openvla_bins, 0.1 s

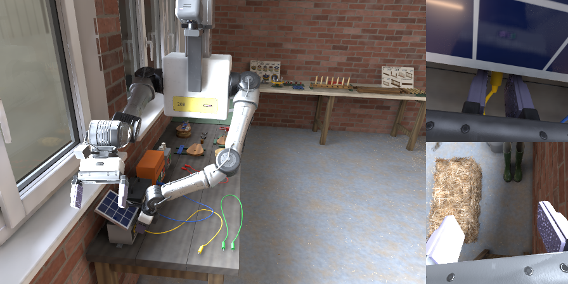R -269 143 696, 3 94 -34, -100 0 -9, 94. L -304 362 1248, -42 81 41, 9 -42 90, 26. Base. Camera 919, 3 -91 -42

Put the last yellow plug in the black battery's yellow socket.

128 128 128 128 128 128 255 129 128 128 128 128 128 69 128 128 128
